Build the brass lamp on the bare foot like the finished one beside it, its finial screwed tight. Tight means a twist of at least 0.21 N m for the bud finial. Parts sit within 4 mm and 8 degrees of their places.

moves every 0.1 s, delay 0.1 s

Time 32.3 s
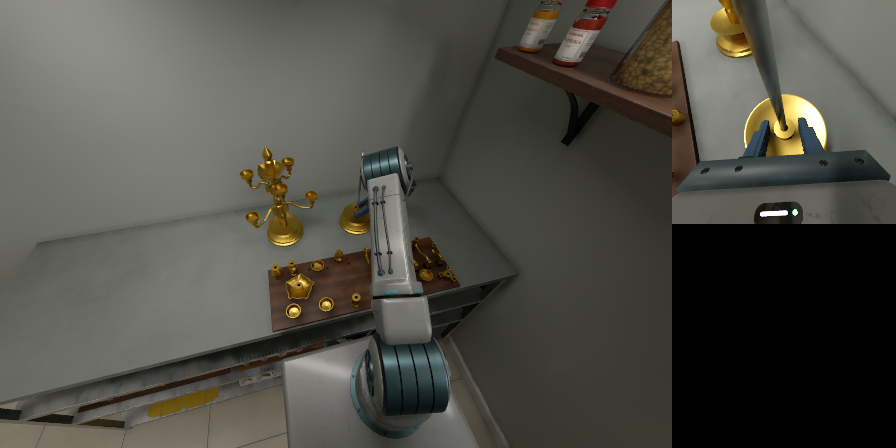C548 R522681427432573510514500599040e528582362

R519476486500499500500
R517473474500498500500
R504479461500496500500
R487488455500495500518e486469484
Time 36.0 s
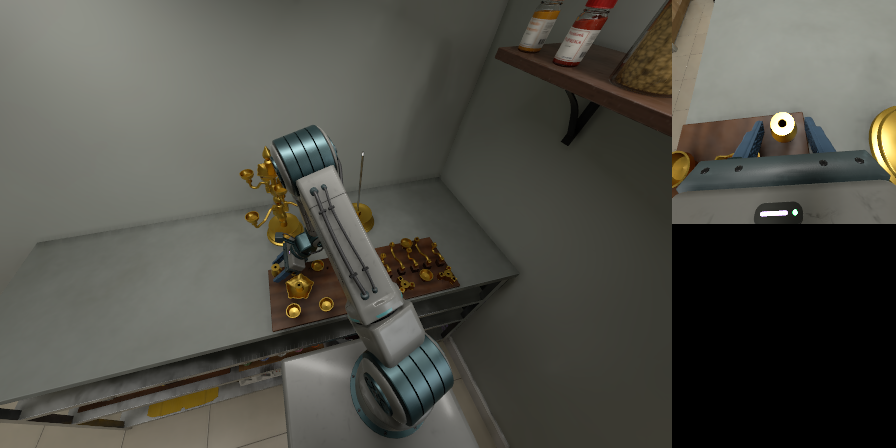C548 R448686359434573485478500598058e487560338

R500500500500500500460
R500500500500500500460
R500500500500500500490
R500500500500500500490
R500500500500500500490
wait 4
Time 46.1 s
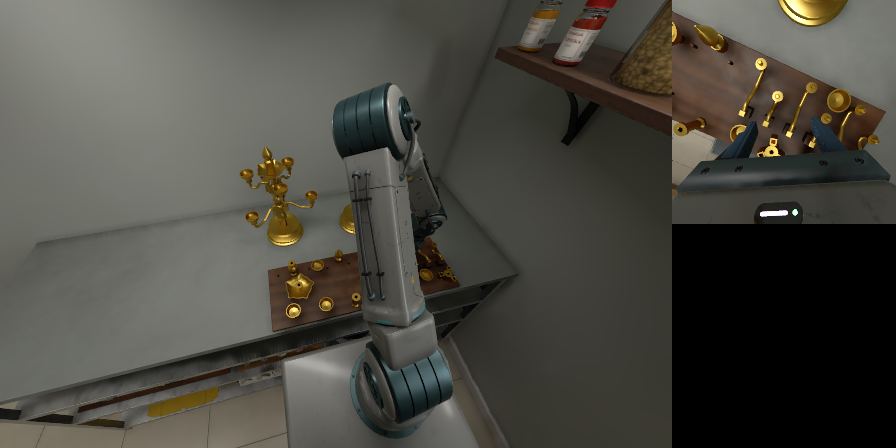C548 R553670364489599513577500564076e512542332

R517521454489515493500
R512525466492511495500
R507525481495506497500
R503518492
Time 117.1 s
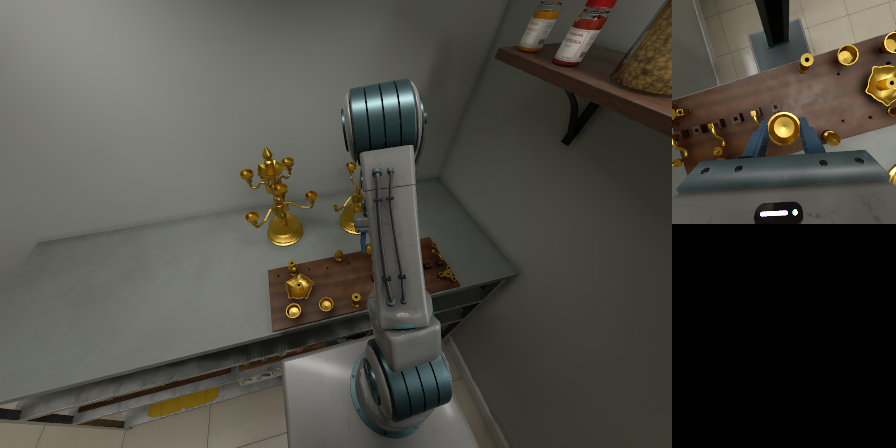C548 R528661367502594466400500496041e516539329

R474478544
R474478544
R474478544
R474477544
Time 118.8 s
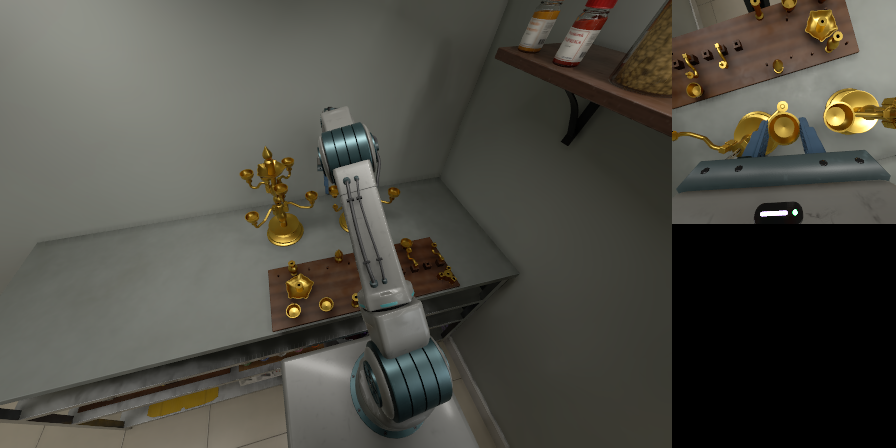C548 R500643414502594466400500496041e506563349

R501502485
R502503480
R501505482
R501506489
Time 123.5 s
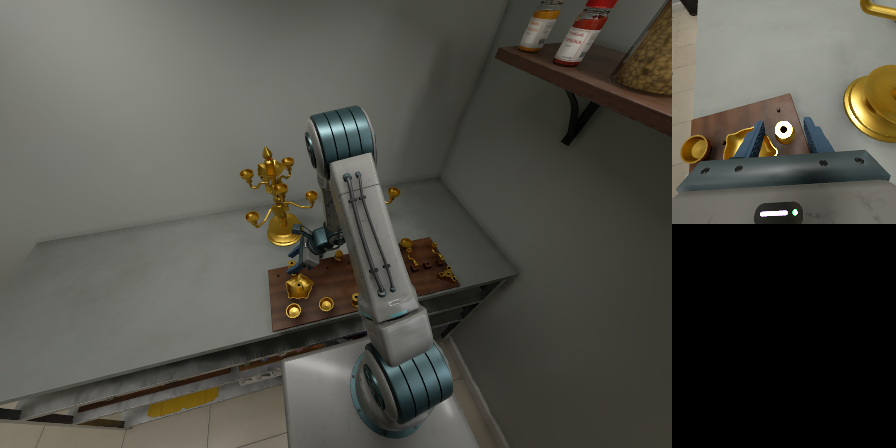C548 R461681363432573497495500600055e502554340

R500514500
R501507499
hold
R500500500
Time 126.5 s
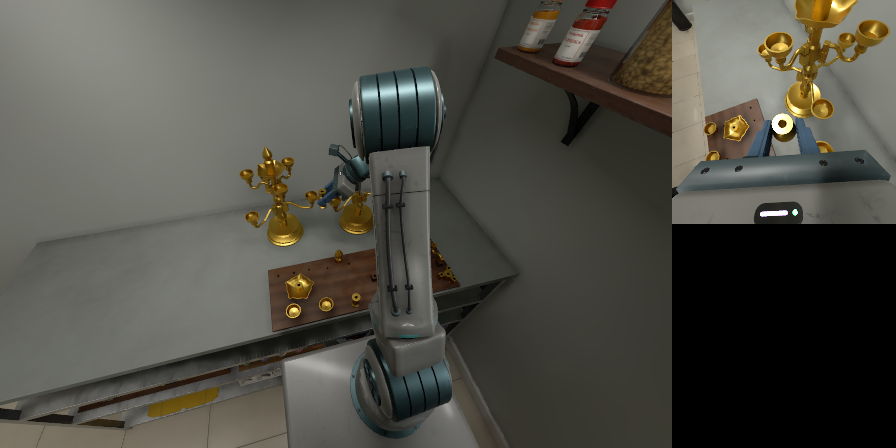C548 R492627395432573504506500600032e519533322

R528460531500503501500
R528461531500503500500
R528462532500503500500
R527463532501503500500
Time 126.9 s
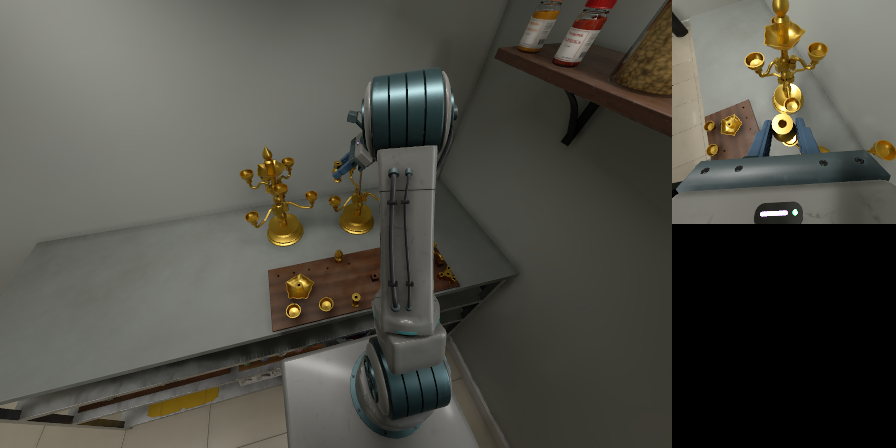C548 R503611408433574507510500599032e523535326

R525470534
R522479535500502501500
R515491531
R508499523
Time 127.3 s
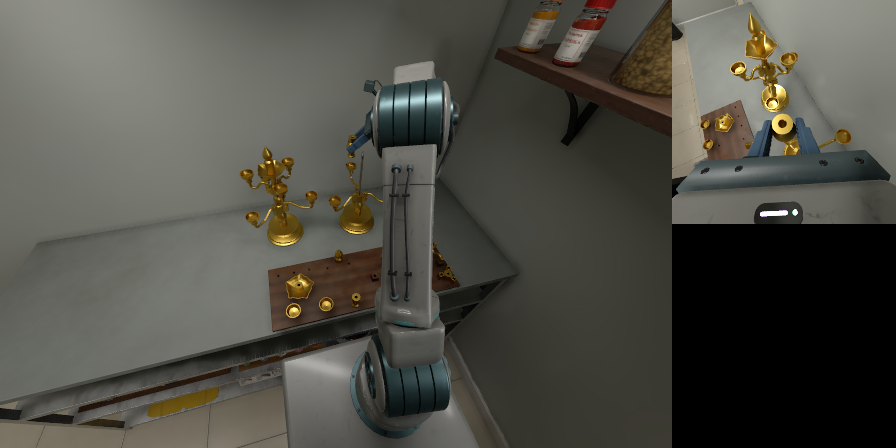C548 R512600420433573509513500599032e527540333

R502501511
R500500504501501500500
R500500500
hold
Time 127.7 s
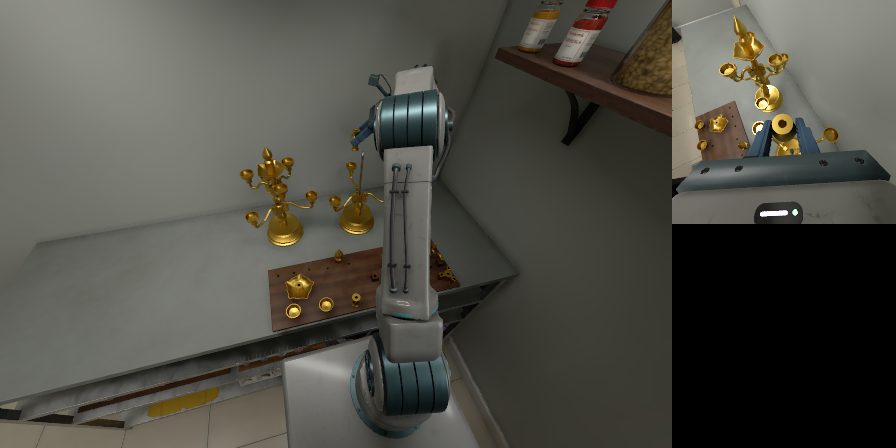C548 R514600427432573510514500599032e528545337

hold
hold
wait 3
R506500500501500500500
R512502501503500500500
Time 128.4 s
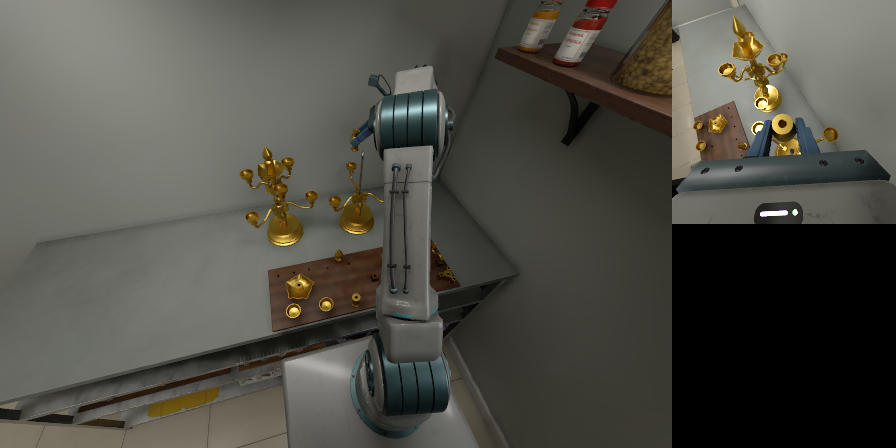C548 R514601427432573510514500599032e529545337

R517504502504500499500
R516505502504500499500
R510506501
R505506500
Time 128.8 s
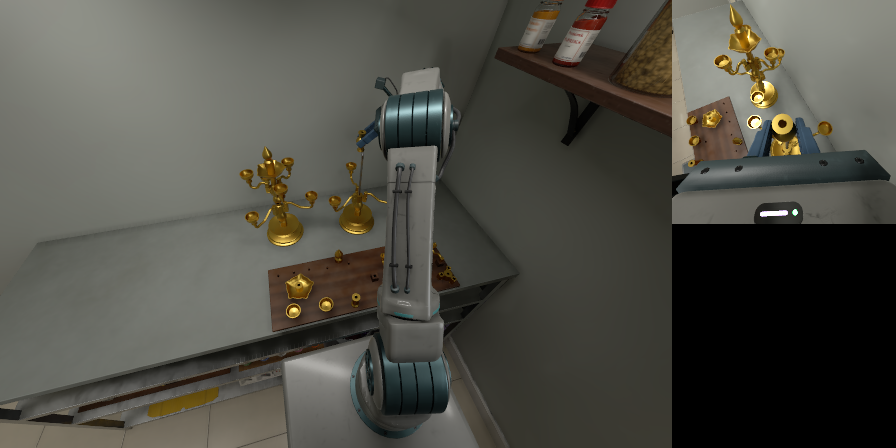C548 R520602427433573513514495599032e530545337

R501507499
R500509498
R499510499
R500510499e496504504
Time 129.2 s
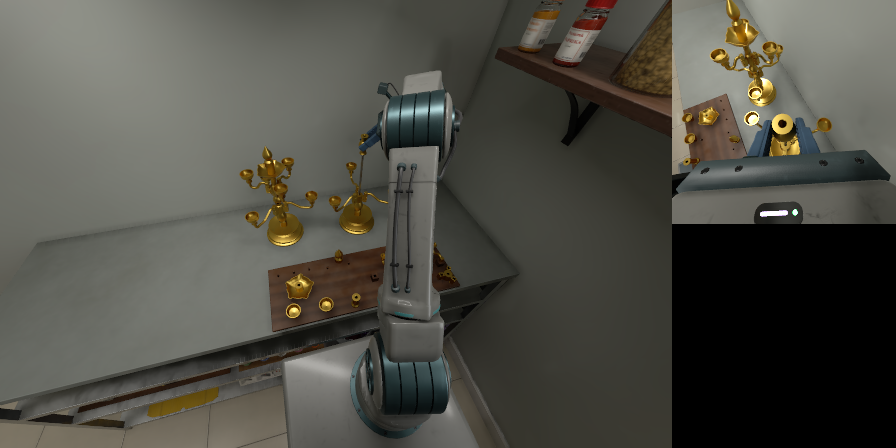C548 R521605427433573514514494599032e531545338

R500507499
hold
hold
R500499498
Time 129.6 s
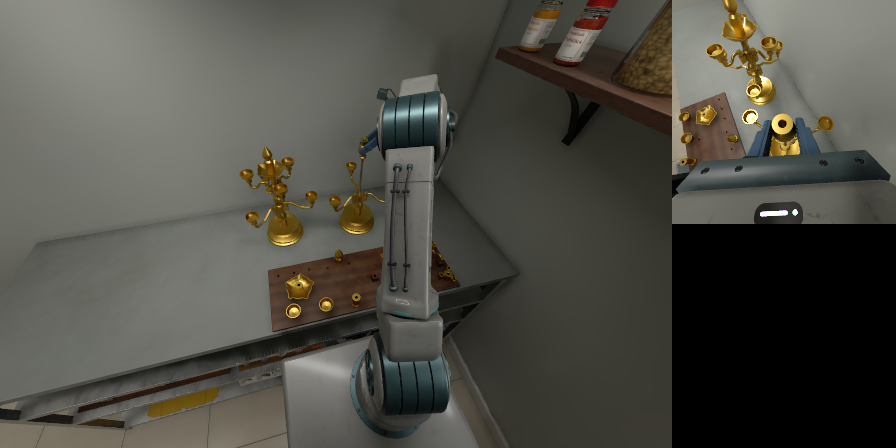C548 R521608427433573514514494599032e530546338

R500500498
R500508500497500501500
R500519501494500501500
R500534501
R500544500
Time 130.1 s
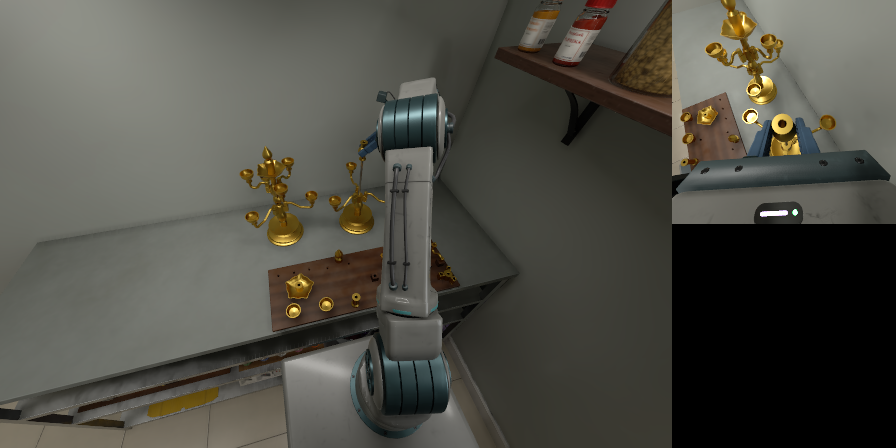C548 R521614428433573510514499599032e530550342

R500549499
R500549500
R500549500
R500546500
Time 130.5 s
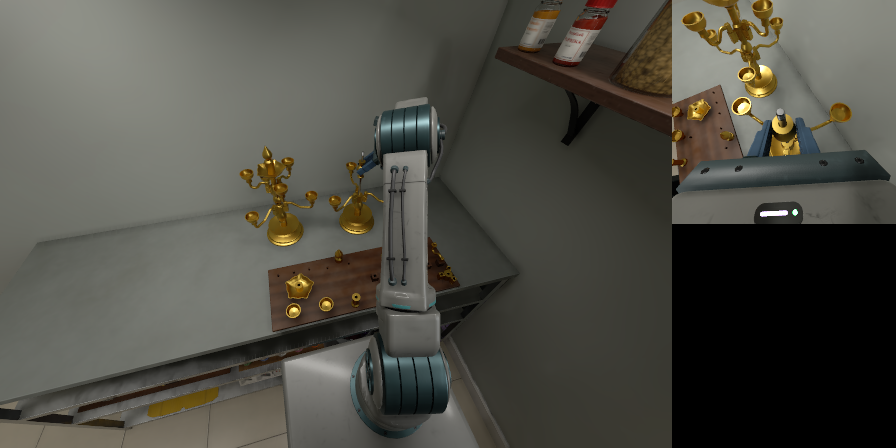C548 R521634428432573510514499599033e531556347

R500536500500500500500
R501525499
R501517499
R501512500
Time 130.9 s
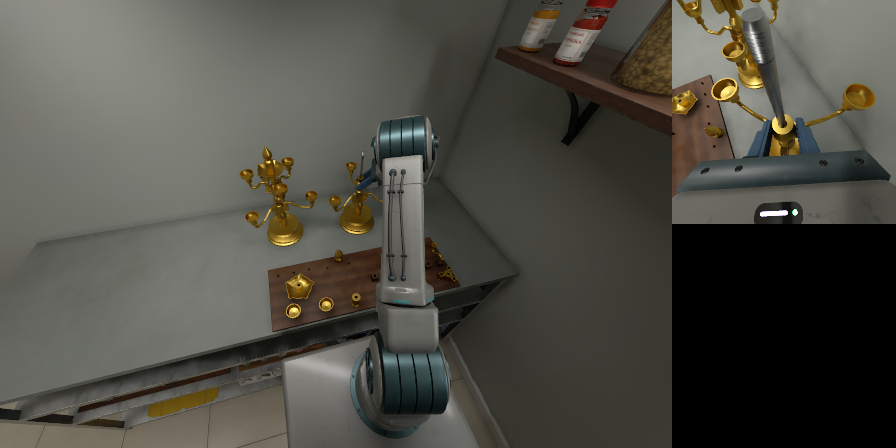C548 R521647428432573510514500599033e532561351

R500507500
hold
hold
hold
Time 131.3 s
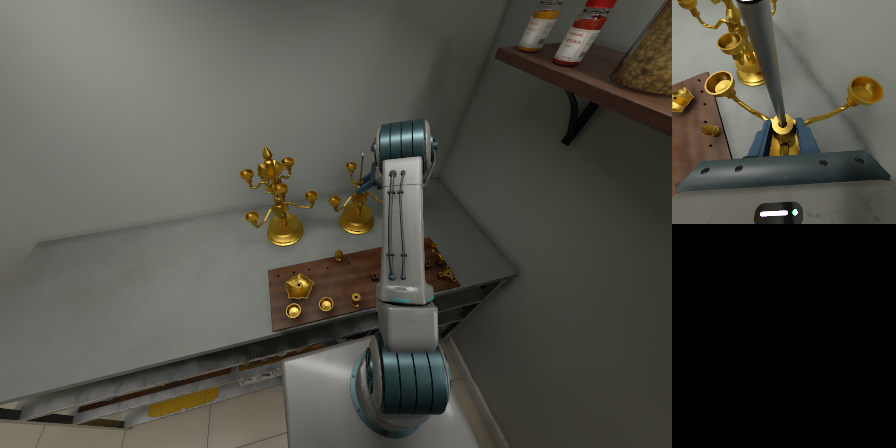C548 R521650428432573510514500599032e532562352

R500501500499500500513
hold
hold
hold
hold
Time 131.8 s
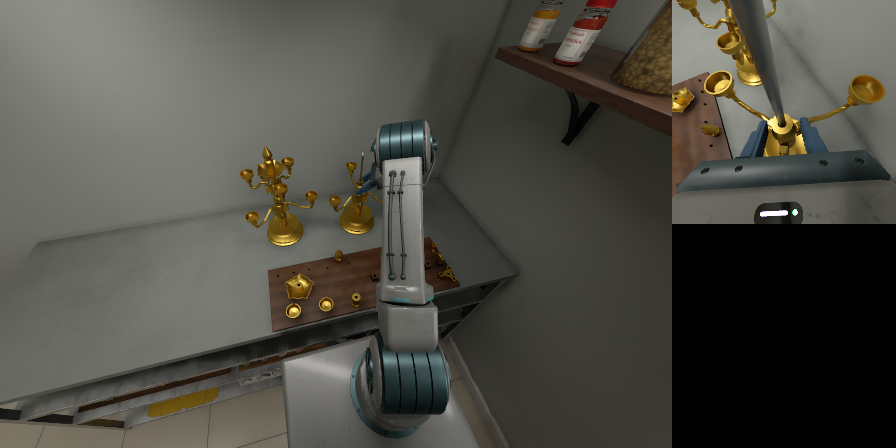C548 R521650428432573509514500599045e532562352

hold
R506493499
R514485497
R527477492501504500500e506485489
R535474485500509500500
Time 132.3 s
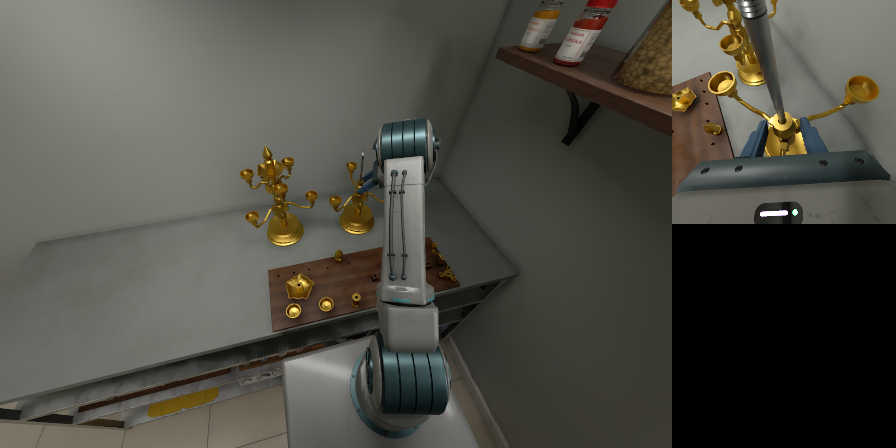C548 R525646427432573510515500599045e534559350

R540477477500516500500
R541484471500522499500
R541496467499526499500
R539504465499528499530
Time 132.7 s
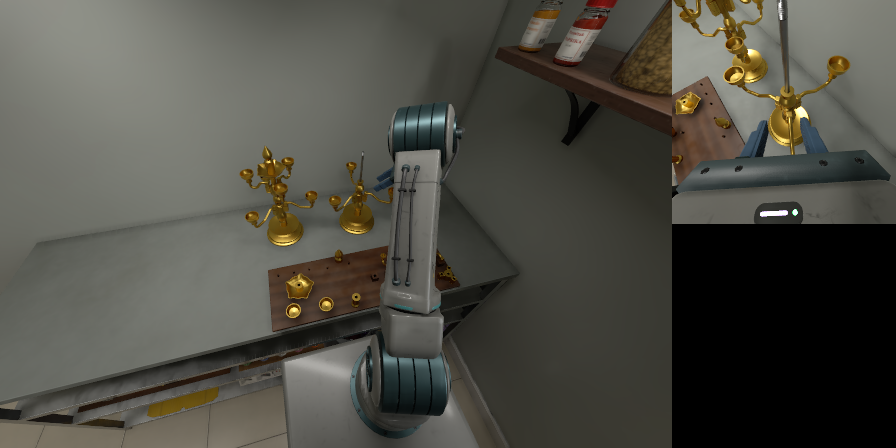C548 R541638417438573527539499592045e537546338

R538512463499528500500
R537516462500528500500
R536519462499528499500
R536521463499529499500
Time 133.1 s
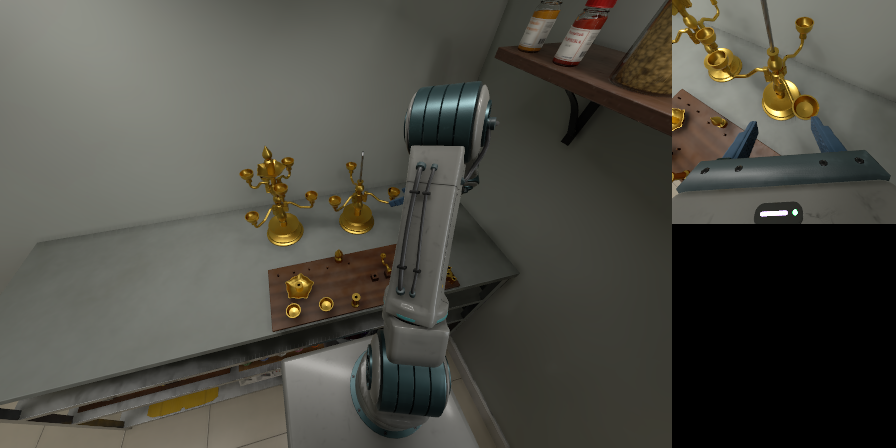C548 R557643402453573549572500569075e540538328

R535522463499528499500e504493491
R535524462499528500500
R534524463499528500500
R535525463499528499500
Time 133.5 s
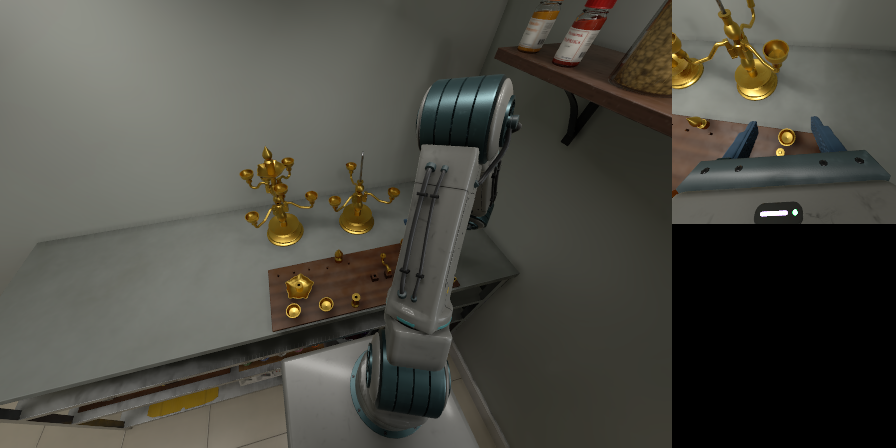C548 R571653387476574563594500535075e542536326

R535525463499527499500
R534526463499527500500
R533528464499527500500
R532530465499526500500
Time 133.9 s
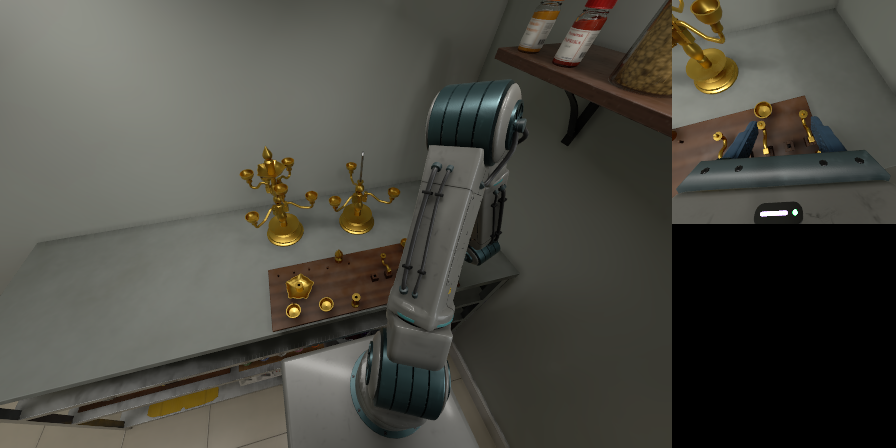C548 R584662373499575566600500502075e546539328

R529533468499524500500
R525536472499521500500
R517532482500514499500
R509525490500507499500
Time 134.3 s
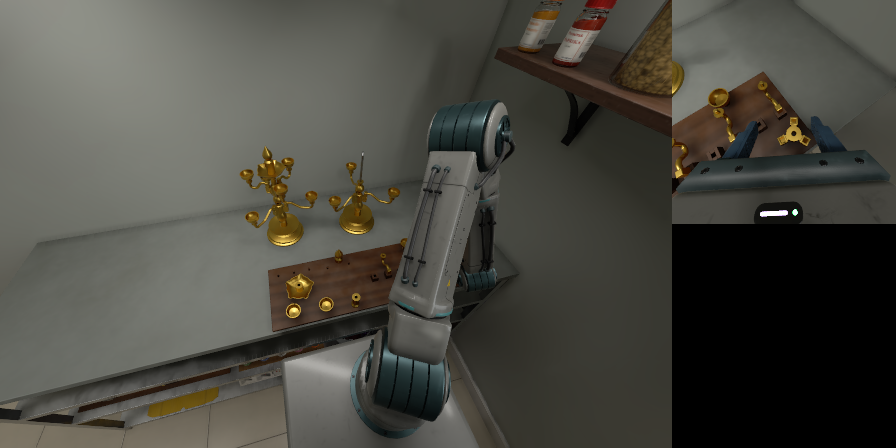C548 R595675360520576562595501468075e552550339

R503515497
R500508499
R499503501500500500500
hold
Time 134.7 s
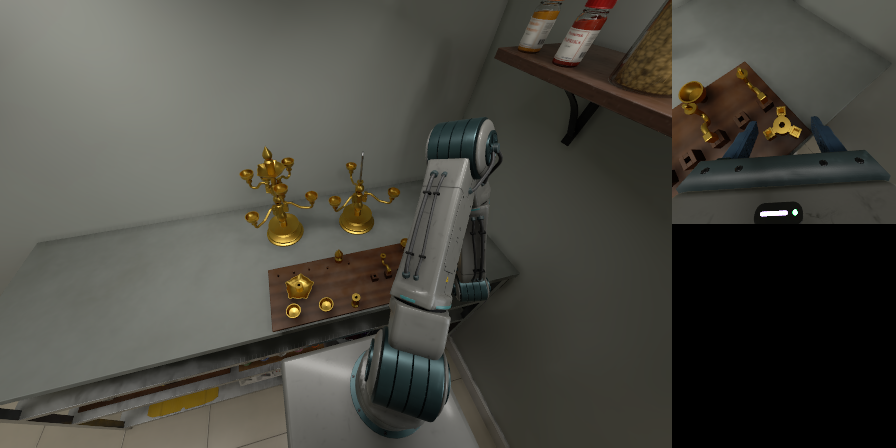C548 R598683357525575561593500462075e555559345

hold
hold
R499508501
R498515502
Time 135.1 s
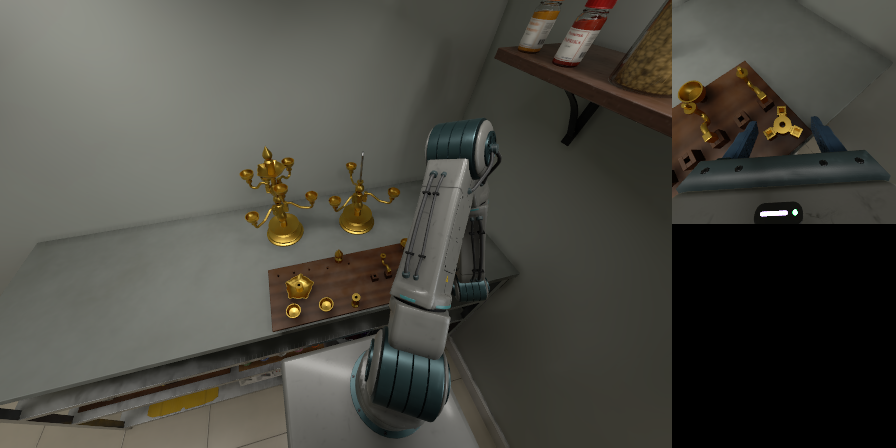C548 R598684358525575561593500462075e555560346

R498518502
R499515502500501500500
R500509500
R500503500
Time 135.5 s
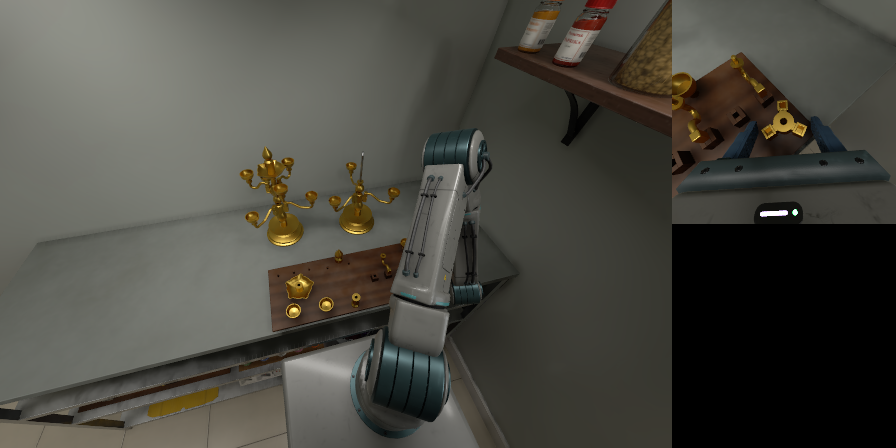C548 R597690358525575561592500462075e556566350

hold
R500500500500500500460
R500500500500500500460
R500500500500500500460
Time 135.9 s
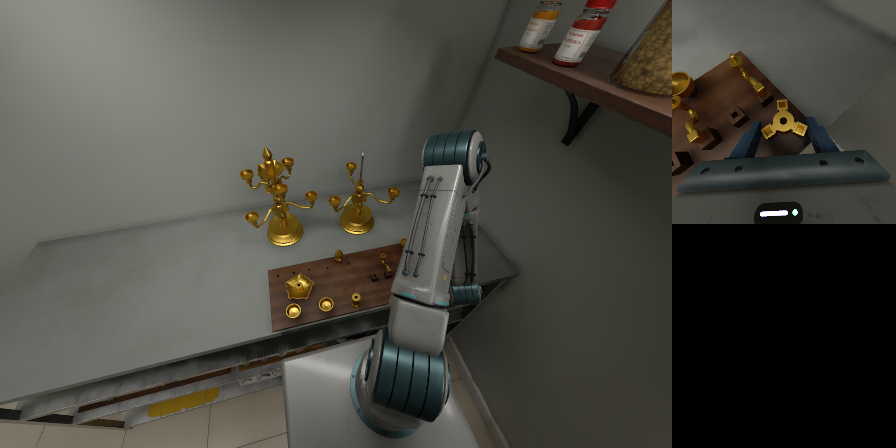C548 R597690358525575561592500461061e556566350

R500500500500500500490
R500500500500500500490
R500500500500500500490
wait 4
R500491500
R499479501500499500500
R493464505500496500500
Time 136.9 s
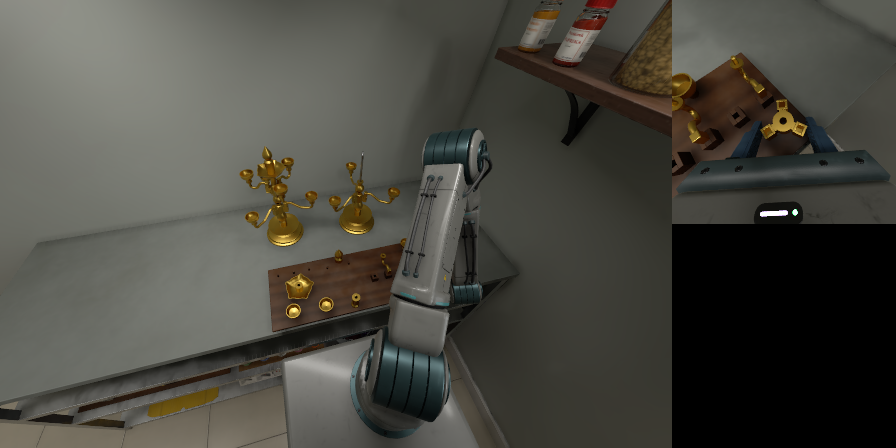C548 R597687358525576561592500462061e554562347

R486454510500493500500
R479450515500490500500
R473452519500487500500
R469455523501485500500
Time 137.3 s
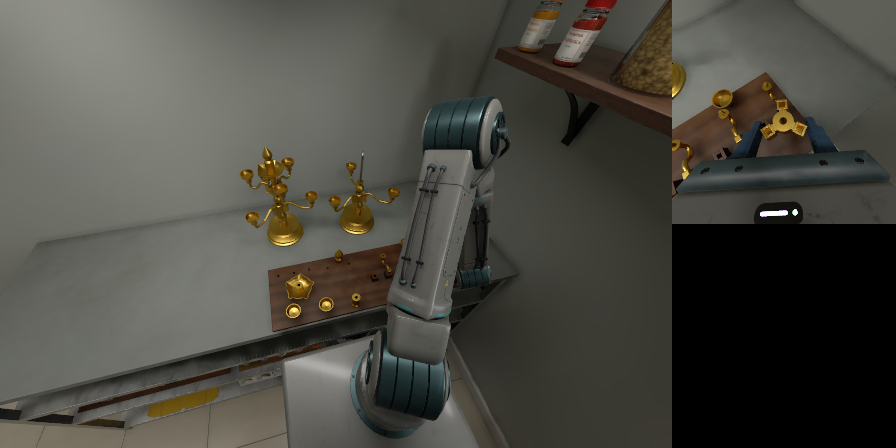C548 R589668364517576563597500474061e545542332

R467457525501484500500
R465459526500483500500
R465460526500482500500
R464462526500482501500
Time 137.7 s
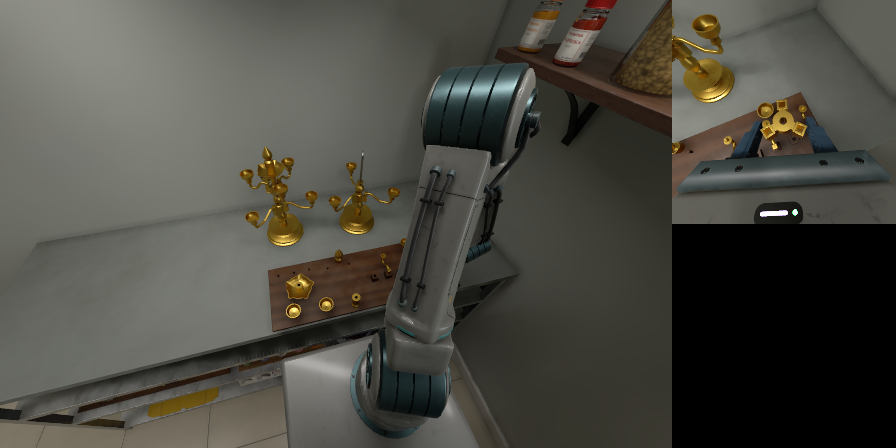C548 R575651374502576565600499498061e538529314

R464462527501482501500
R463462528501483500500
R463463527500483500500
R462464528500483500500
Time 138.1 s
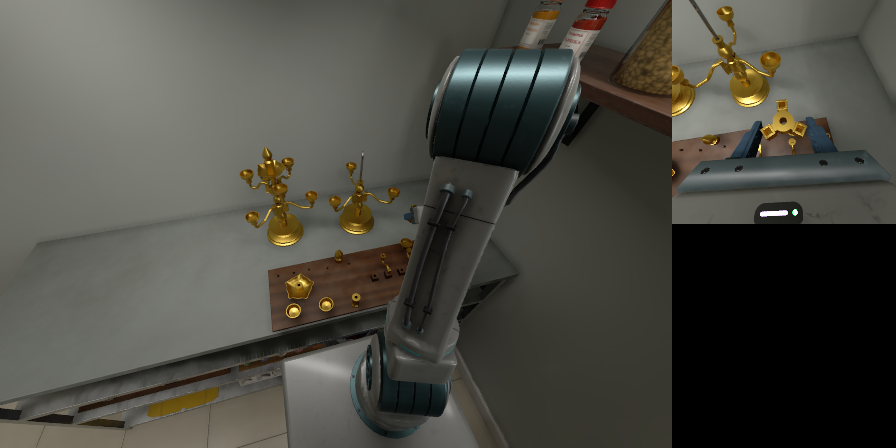C548 R560635386486576564597500522061e535524302

R463464528500484501500
R462465529500485501500
R462466529501486500500
R461469531501488500500
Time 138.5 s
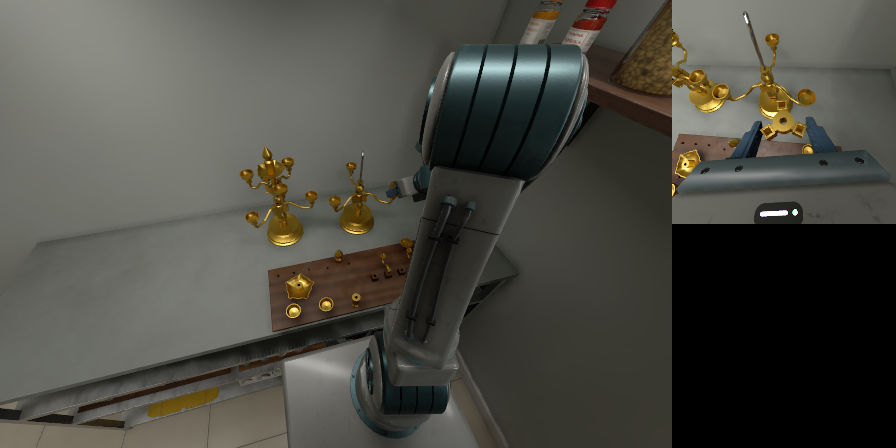C548 R545621398472576559590500543061e532523300

R462470532500489500500
R461473533500491500500
R460475535501493501500
R459479536501496501500
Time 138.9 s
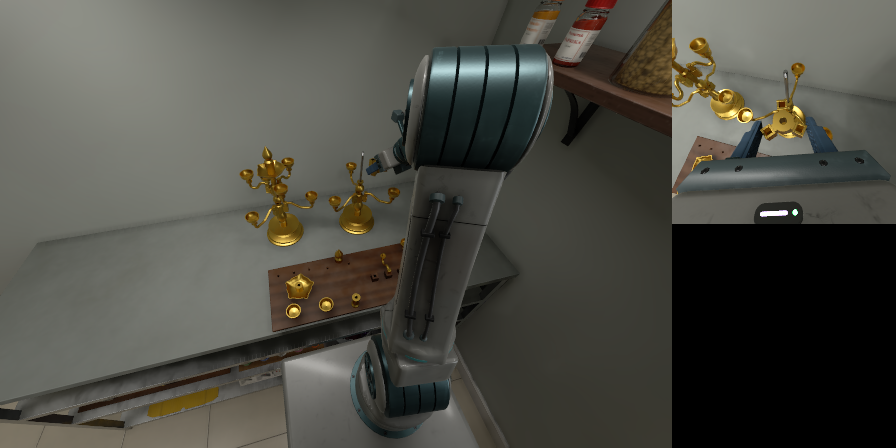C548 R528610411464576555584500554061e528524304

R461482538500498500500e483510522
R468487540500499500500e482513526
R476491540
R492498532
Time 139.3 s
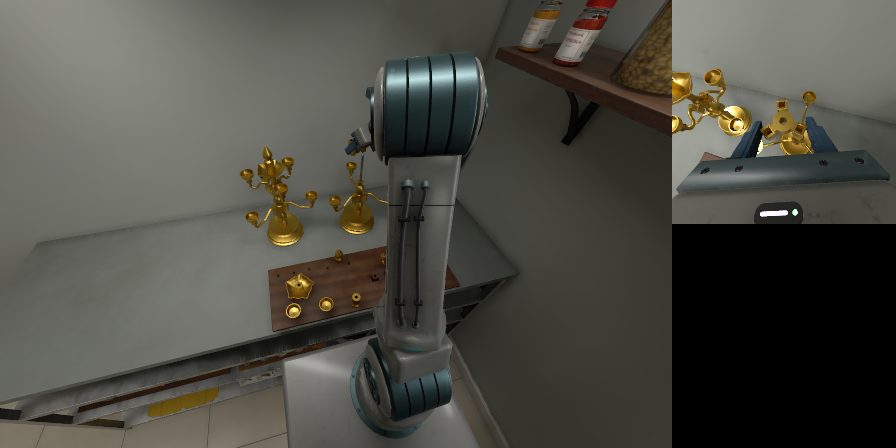C548 R516604425463576554583500556061e523527311

R504502521
R507503510
hold
hold
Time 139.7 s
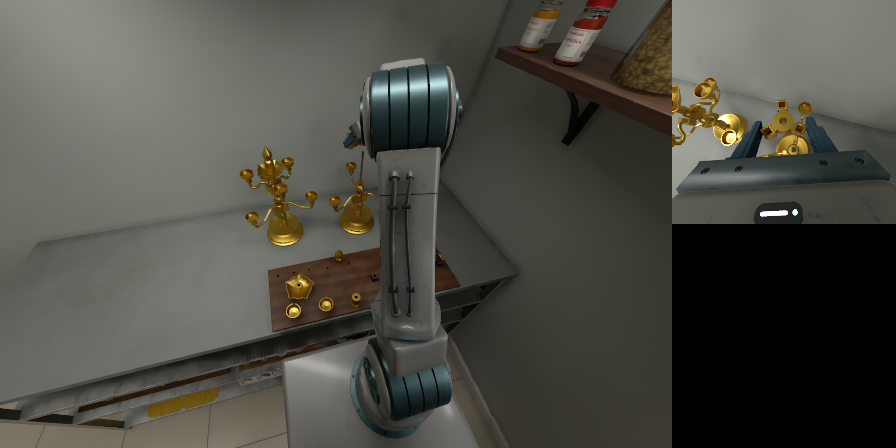C548 R516605433463576554583500556061e521532320

hold
hold
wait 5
R506500494501499499500
R513501489502499498500
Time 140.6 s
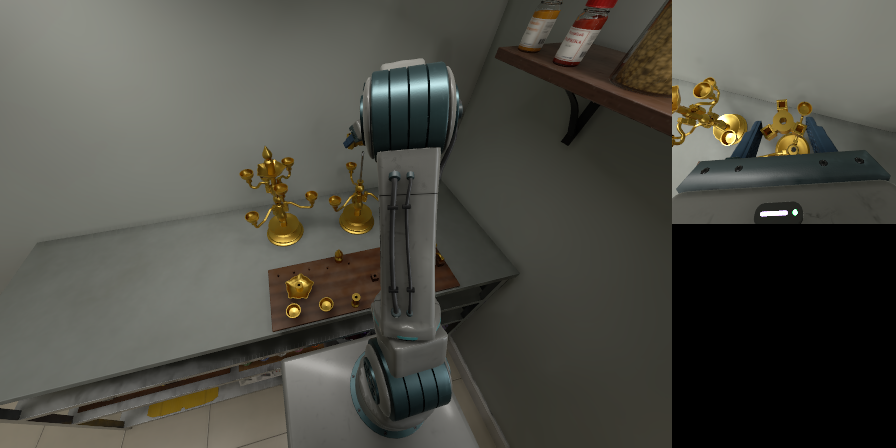C548 R516605433463576554583500556061e521532320

R518502486503500497500
R518504486502500497500
R512506490
R505508495
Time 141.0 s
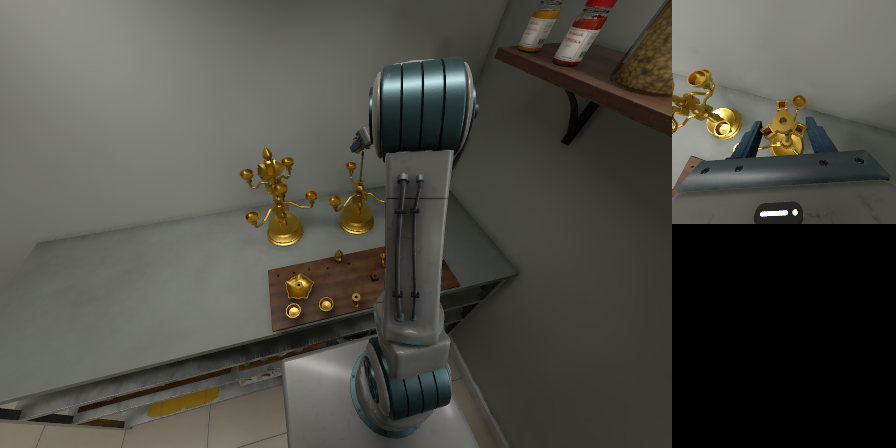C548 R523606428466575556582495557061e524529315

R500509499
R499510499
R500510499
R500510499
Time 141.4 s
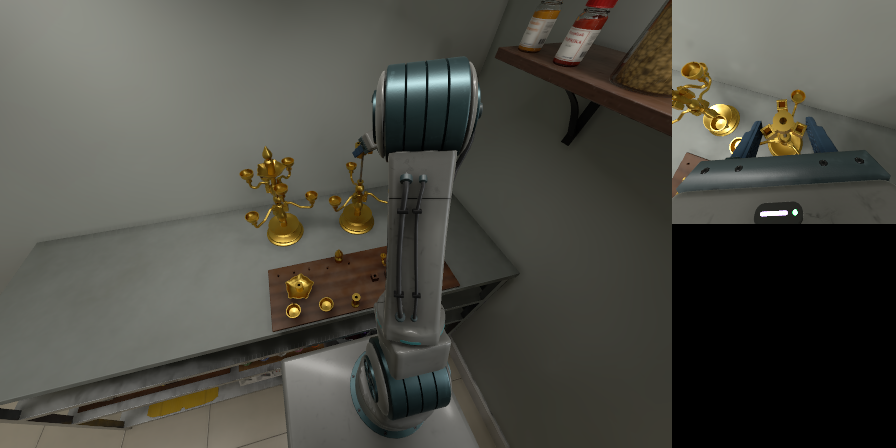C548 R523611427466575556582495557061e524530316

R499507499500500500500
hold
R499499499
hold
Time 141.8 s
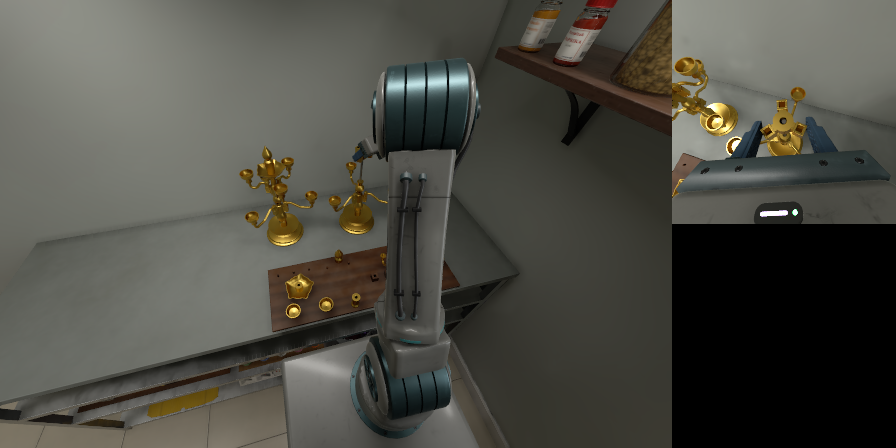C548 R523613427466575556582495556061e524530317

R499501499
R500510500499500503500
R501523500497500505500
R500539500
R501547500
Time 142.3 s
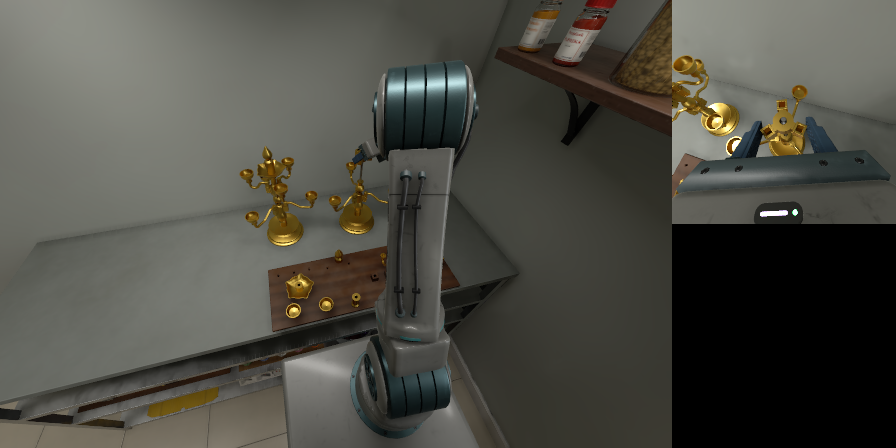C548 R523619427463575554582500557061e525533322

R500543499
R501533499
R500522500
R500515500
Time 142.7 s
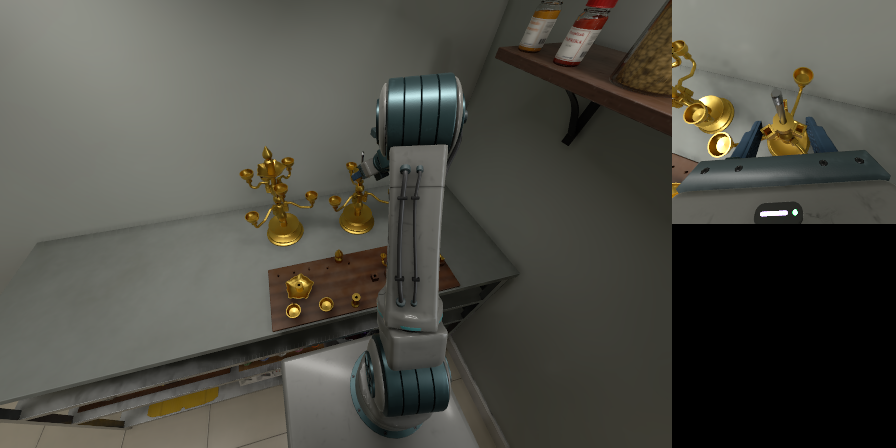C548 R523636427463575554582500557061e527538329

R500507500
R501502499
hold
hold
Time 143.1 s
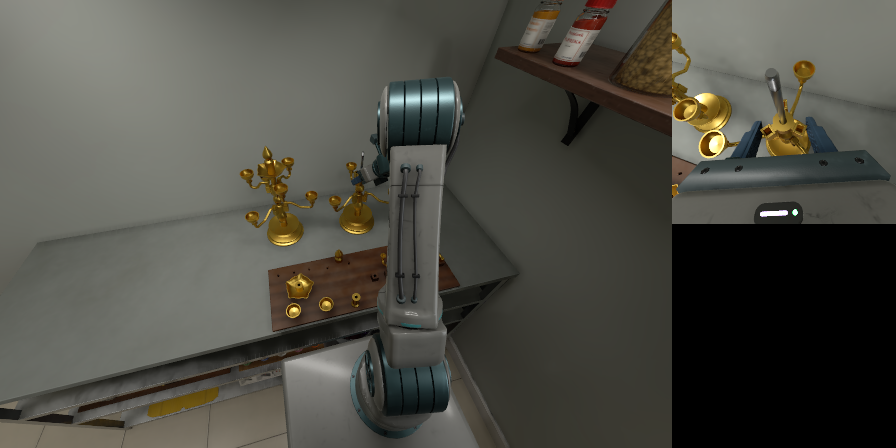C548 R523638427463575555582500557061e528538330

R500502500499500500513
hold
R500501500
hold
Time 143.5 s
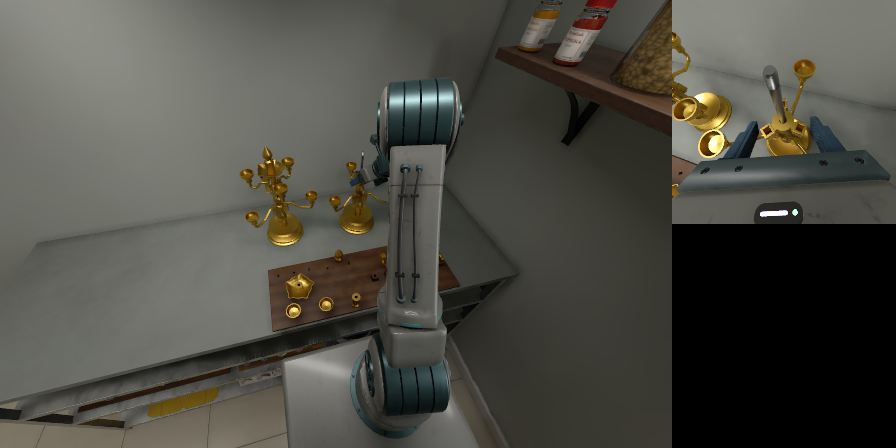C548 R523639427463575554582500557074e527538330

hold
hold
R504492494
R508485487500498500500
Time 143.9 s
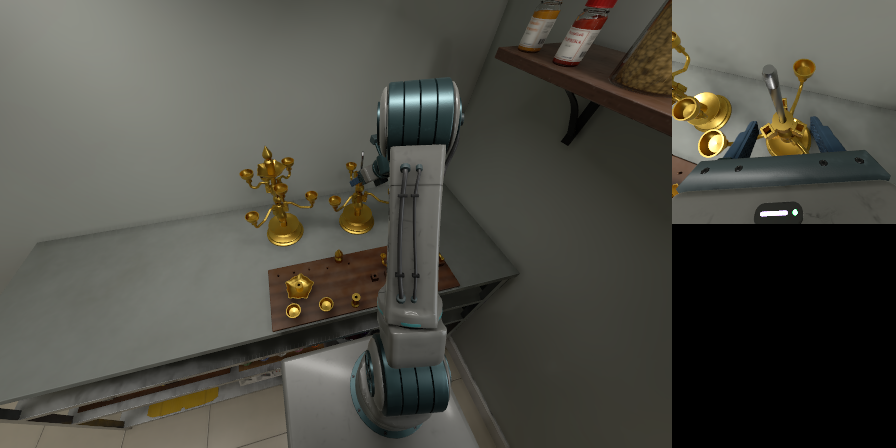C548 R523639427463575554582500557074e527538330

R512485476500488500500
R514492469500477500460
R513501469499471499460
R510506471499468499467
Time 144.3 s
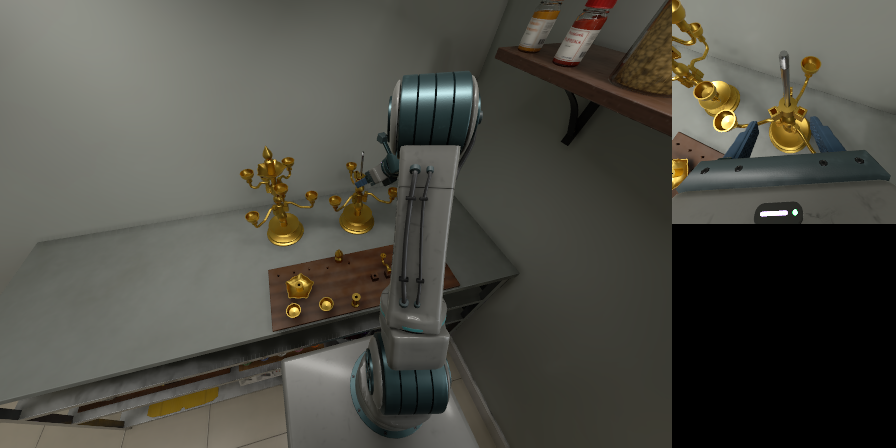C548 R528634417453576545569500572047e533535326

R507511472499467500500
R507513473499468500500
R508514474500468499500
R507514474500468499500
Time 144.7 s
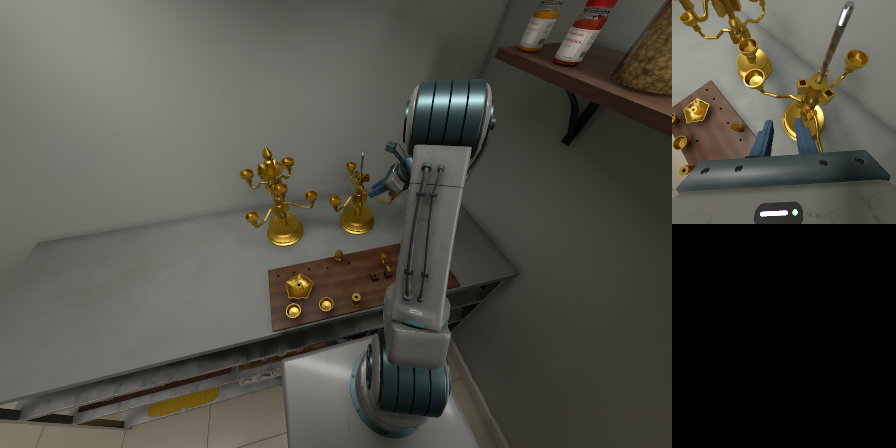C548 R532638406439577519530500595030e539540331

R506515475500468500500
R506515476500468500500
R507516476500468499500
R507516475500468499500
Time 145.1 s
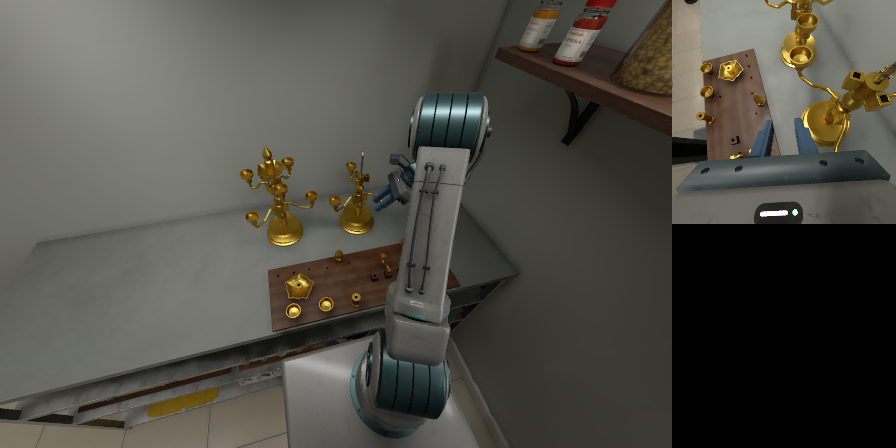C548 R535645395437577491485499599030e542546338

R507516475500468499500
R507516476500468499500
R507516476500468499500
R508516476500468499500
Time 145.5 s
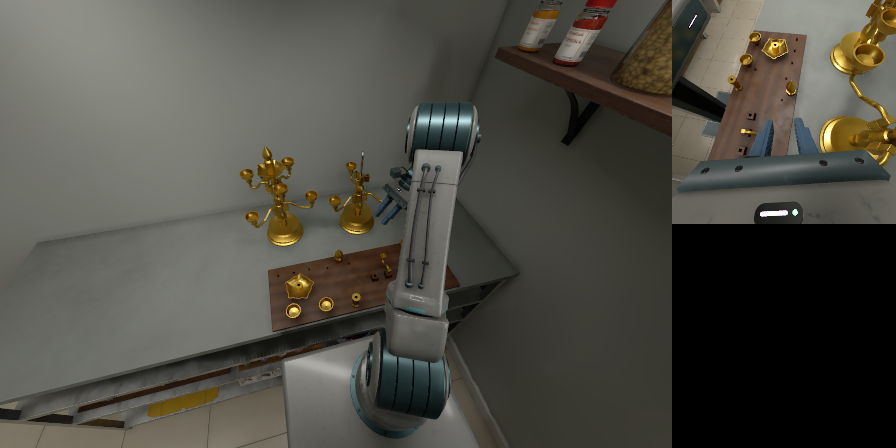C548 R537650386447578467447500585030e542550342

R508516476501468499500
R508517476501468499500
R508518477501468499500
R508519477501469499500
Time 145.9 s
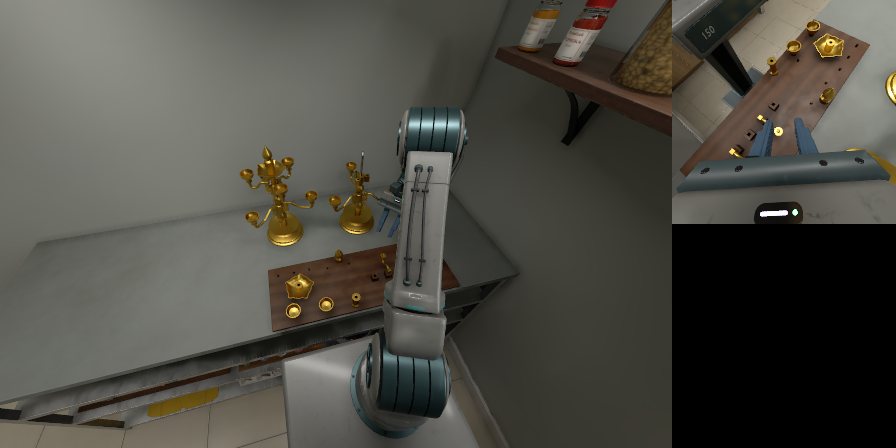C548 R541658375471579446412500548030e538553345

R508520477501469500500
R509522477501468500500
R509526477501468500500
R508529479501470499500
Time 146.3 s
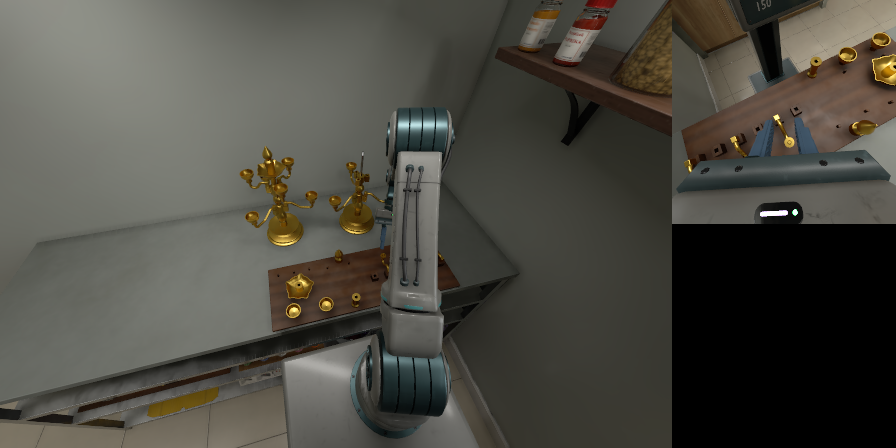C548 R544666367493580440401499510030e534553345

R505528484500478499500
R503525491500486500500
R502518496
R501509499
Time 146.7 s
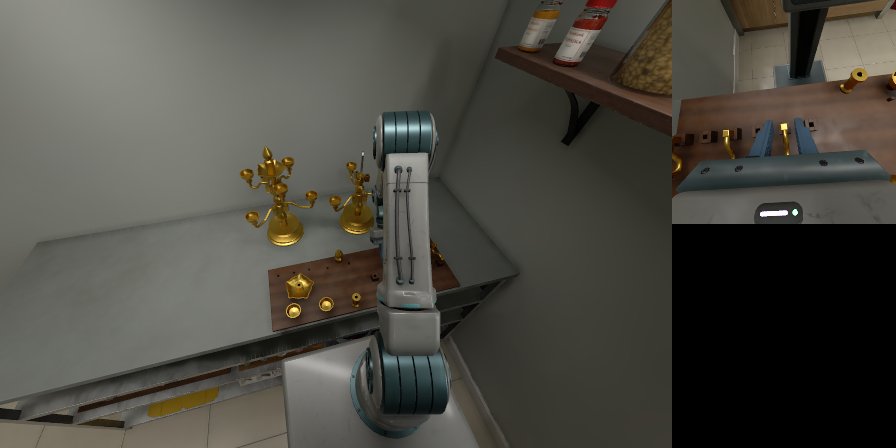C548 R547677361513580441403500478030e530556348

R500503499
R500501500
hold
hold
